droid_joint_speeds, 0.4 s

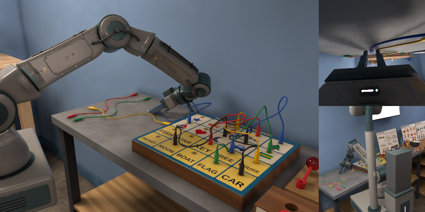R joints -8 60 -20 70 57 98 33, 605 122 837, -42 71 -56, -86 -51 0, 24. Torso joints 438. Base. Camera 96 -759 1222, 48 81 -34, 86 -51 0

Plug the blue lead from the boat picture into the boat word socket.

[0.00, 0.00, 0.00, 0.00, 0.00, 0.01, 0.00, 1.00, 0.000, 0.000, 0.000, 0.000]
